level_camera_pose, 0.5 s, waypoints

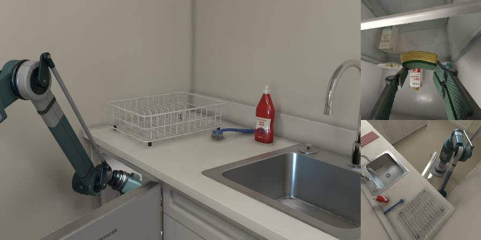R -95 819 1759, 77 53 35, -42 0 91, 73. Camera 1406, 0 25 97, 100 0 0
R476705690577553535458500591073

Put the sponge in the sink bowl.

R473702684576554537457500590072
